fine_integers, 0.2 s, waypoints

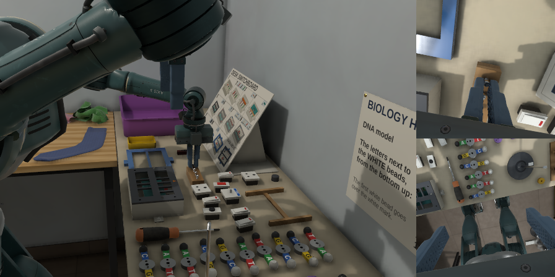R 349 -50 389, 0 0 -100, 0 -100 0, 110. L 489 396 46, 0 0 -100, 100 -2 0, 8. Base. Camera 244 -726 562, 24 91 -35, 97 -24 4
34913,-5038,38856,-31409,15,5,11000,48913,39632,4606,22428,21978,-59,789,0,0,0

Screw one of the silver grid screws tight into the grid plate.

34899,-5045,38863,-31408,15,2,11000,47883,39242,7800,21740,22645,-43,46,23,13,0
